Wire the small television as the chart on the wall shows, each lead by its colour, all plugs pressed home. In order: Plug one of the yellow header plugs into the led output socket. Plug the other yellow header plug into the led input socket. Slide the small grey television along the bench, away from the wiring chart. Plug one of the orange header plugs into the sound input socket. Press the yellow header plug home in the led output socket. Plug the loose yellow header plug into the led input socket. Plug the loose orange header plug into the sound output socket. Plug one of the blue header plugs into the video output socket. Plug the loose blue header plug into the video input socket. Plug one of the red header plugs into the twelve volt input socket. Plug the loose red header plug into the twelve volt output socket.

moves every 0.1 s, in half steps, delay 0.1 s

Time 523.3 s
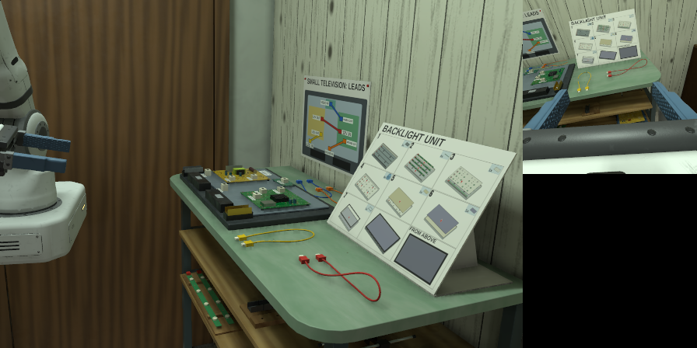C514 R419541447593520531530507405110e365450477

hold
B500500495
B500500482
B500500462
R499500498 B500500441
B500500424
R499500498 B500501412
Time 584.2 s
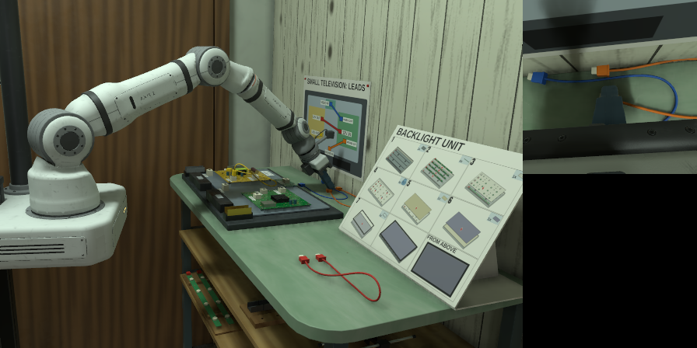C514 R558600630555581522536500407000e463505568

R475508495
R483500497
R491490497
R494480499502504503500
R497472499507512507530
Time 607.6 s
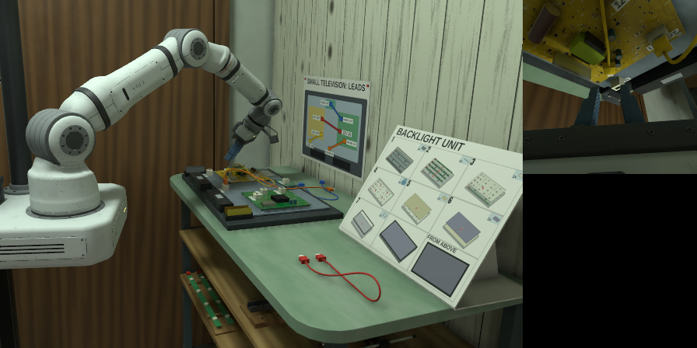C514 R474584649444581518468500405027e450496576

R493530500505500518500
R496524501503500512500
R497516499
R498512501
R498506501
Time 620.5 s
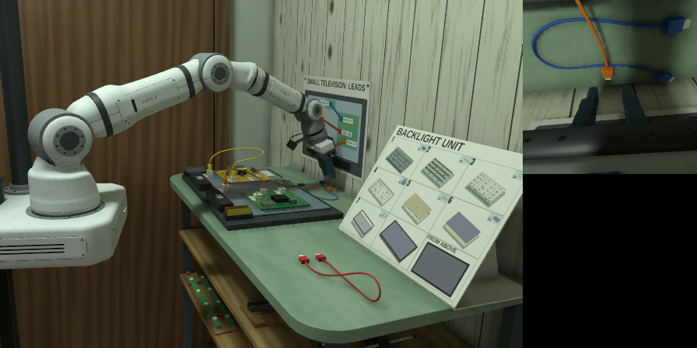C514 R558593632539590518464497593031e465508568

R503532498521506478500
R504528499520506479500
R504526499514504485500
R503522501510502490500
R501516502
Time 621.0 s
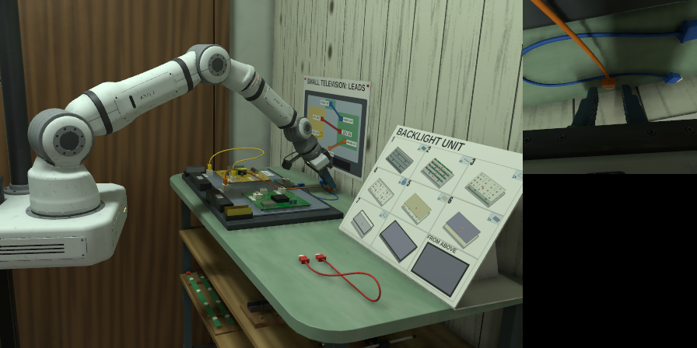C514 R559600631553580528467489594031e465505566

R500512500
hold
R500502500
hold
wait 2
R499498498501502494500
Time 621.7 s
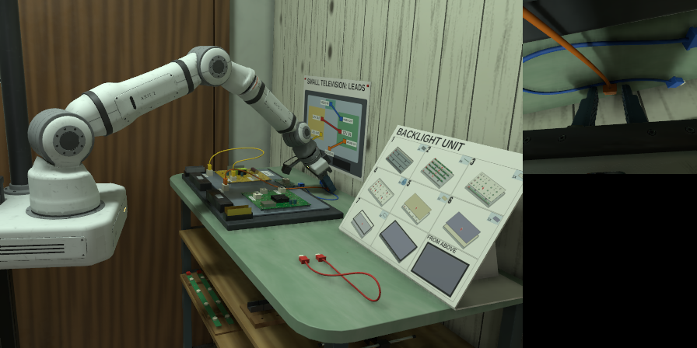C514 R559602632553579530467488593031e465506567

R497498499500502490469
R497498502502502492500
hold
hold
R499500498
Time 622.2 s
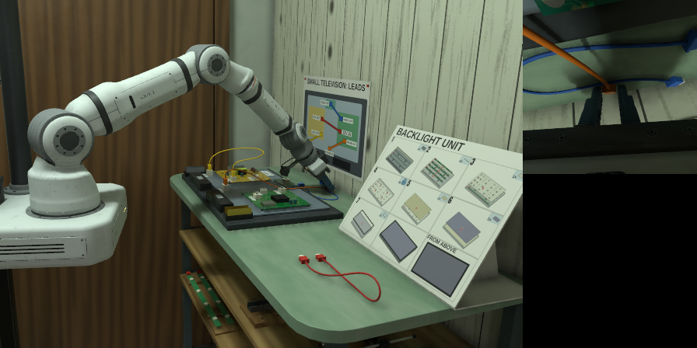C514 R559602632558576529468488594018e464505567

hold
R499498498
R498484497499498506500
R493466493500500510500
R481448486511512512500
R469442475522526514500
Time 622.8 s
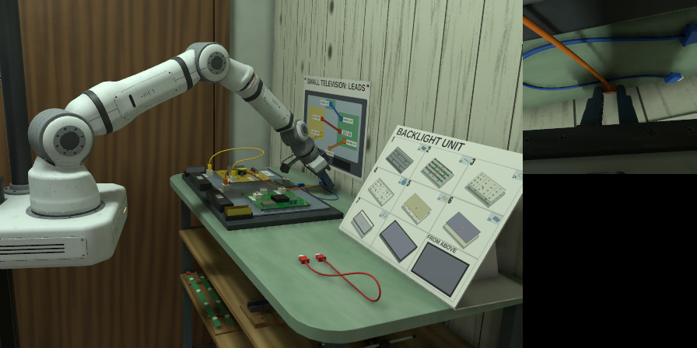C514 R558597631554579529468487594017e463500565

R461442468532538519500
R461450464537544523500
R459460465540550523500
R459466465540552523500
R459468468540552523500
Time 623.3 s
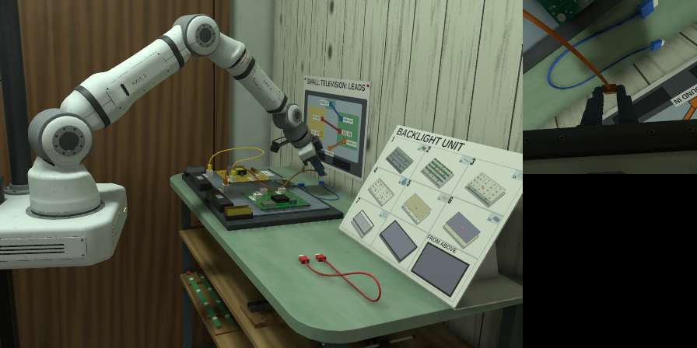C514 R548585623553578534508456589017e456483557

R460472467540552523500
R461476468540552523500
R461480468539552522500
R469484475532542519500
R478488481523532513500
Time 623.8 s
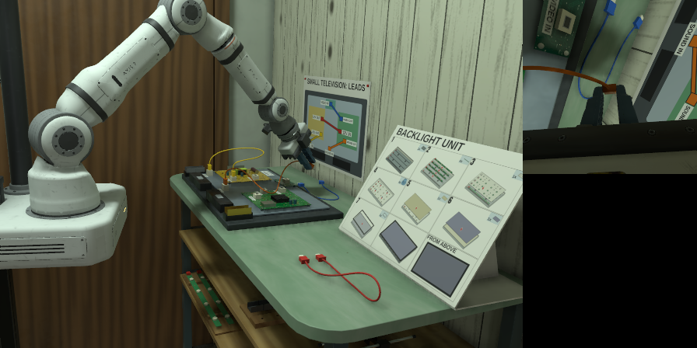C514 R539579615553576537549436559017e450474552

R483492485518526512500
R483492485518524512500
R477490484521530513500
R471488479527538515500
R465488473534546518500
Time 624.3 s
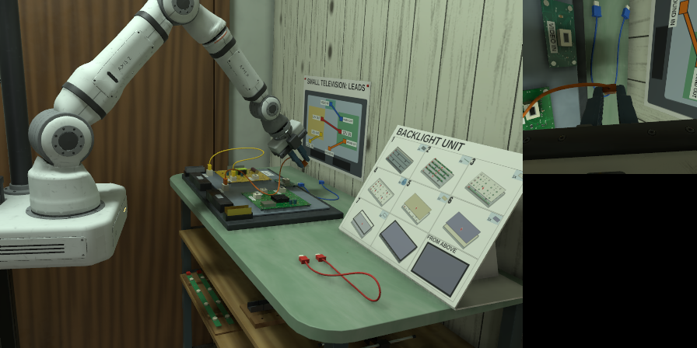C514 R533576610555574538571434527017e445468548

R462486470538552520500
R460488467539554522500
R457490466539554522500
R457490466538554520500
R455492466538556520500
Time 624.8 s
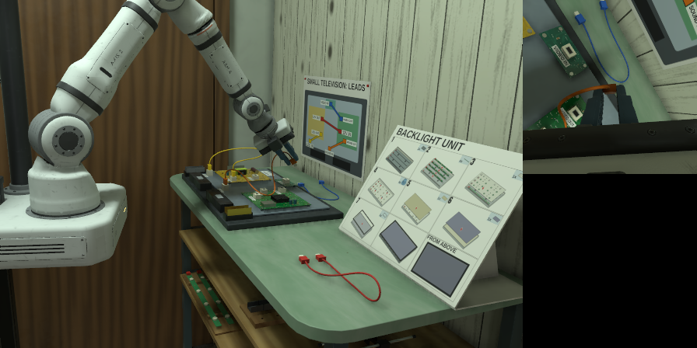C514 R523573603559572537581449471017e437461544

R454492464538556520500
R452494462538554520500
R449496460538554520500
R446502457537554518500
R444506453534552518500
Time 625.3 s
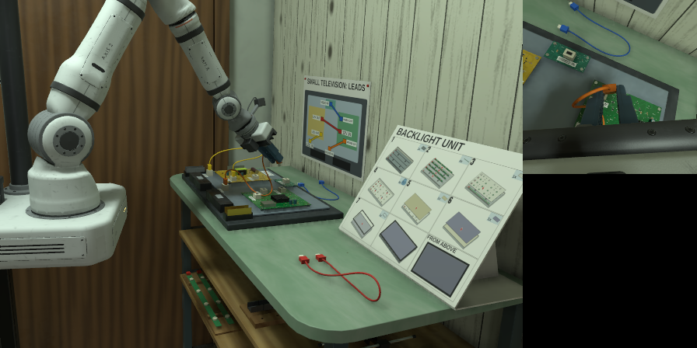C514 R511572593563571532561481423017e429456540

R442514450528548517500
R446524452518538516500
R458538461506522513500
R474542472495508511500
R489536483
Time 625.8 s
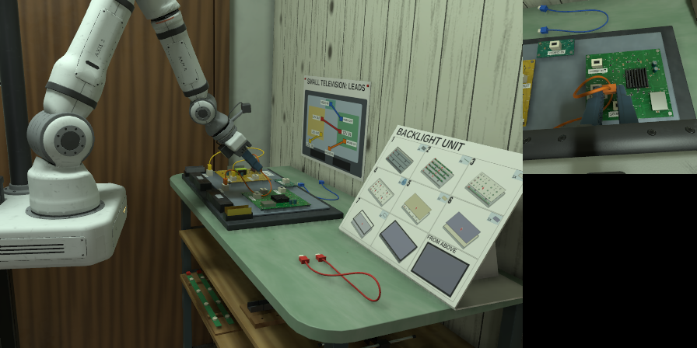C514 R498578582563574524534501406017e426454539

R498524494496500505500
hold
hold
hold
R499508498499500498500
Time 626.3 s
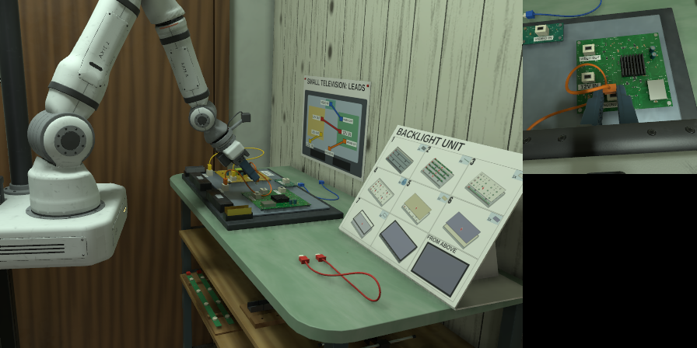C514 R497582581561576522534500406017e428455540

R501520497501500497500
R502524496501500497500
R502520496501500497500
R501516497
R500514500
